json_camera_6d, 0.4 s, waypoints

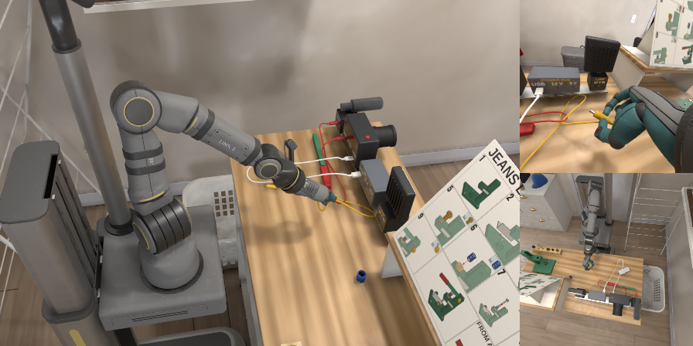R 154 63 1231, 23 31 92, 85 40 -34, 1, tips 15 29 90, 17 47 92, 5 38 52. Base. Camera 1030, 0 -71 -70
{"arm": {"position": [0.154, 0.063, 1.231], "rotation": [0.473, -0.864, 0.171, 0.852, 0.399, -0.340], "gripper": 0.001, "thumb": [0.015, 0.029, 0.090], "index": [0.017, 0.047, 0.092], "middle": [0.005, 0.038, 0.052]}, "base": [0.000, 0.000, 0.000]}

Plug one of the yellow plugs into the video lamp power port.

{"arm": {"position": [0.178, 0.096, 1.229], "rotation": [0.757, -0.654, -0.012, 0.518, 0.611, -0.599], "gripper": 0.000, "thumb": [0.017, 0.045, 0.082], "index": [0.019, 0.032, 0.080], "middle": [0.005, 0.038, 0.052]}, "base": [0.000, 0.000, 0.000]}
